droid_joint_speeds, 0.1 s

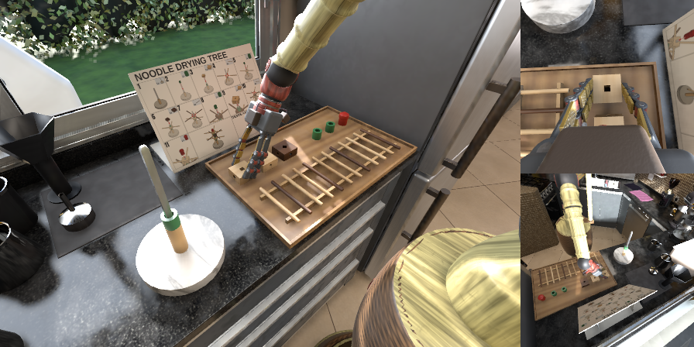R joints 3 20 39 80 39 52 -124, 620 108 44, -3 50 -87, 100 6 0, 57. Torso joints 254. Camera 115 404 536, 61 -43 -67, -58 -81 -1

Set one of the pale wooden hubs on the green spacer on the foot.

[-0.02, -0.25, -0.12, 0.10, -0.12, 0.20, 0.22, 0.65, 0.000]
